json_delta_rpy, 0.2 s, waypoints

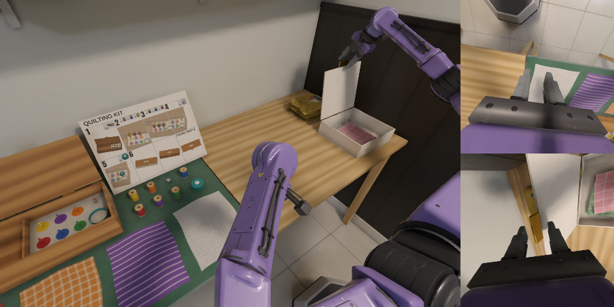R 714 -453 325, 47 -2 -88, -88 4 -47, 42. L 347 287 180, 0 0 -100, -1 100 0, 29. Base. Camera 105 541 717, 63 -38 -67, -53 -85 -2

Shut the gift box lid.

{"right": {"position": {"x": 2.7, "y": 0.1, "z": -15.5}, "rotation": {"roll": 0.0, "pitch": 0.1, "yaw": 0.0}}, "left": {"position": {"x": -0.2, "y": 0.0, "z": 0.1}}}
